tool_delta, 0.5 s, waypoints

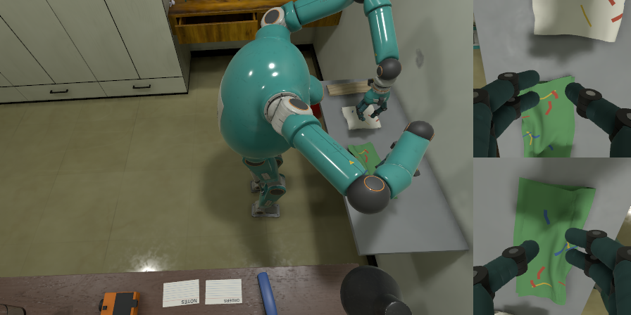R 512 874 468, 7 100 0, -96 6 -29, 25, tips 0 -21 145, 12 20 146, -12 20 146. L 504 869 732, 6 100 -1, 100 -6 3, 24, tips 0 21 145, 12 -20 147, -12 -20 146. Base. Camera 1840, -4 85 53, 100 5 0

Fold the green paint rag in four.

R468487529495496430531t500484500i500516500m500516500 L500500500500500500501t500501500i500500500m500500500
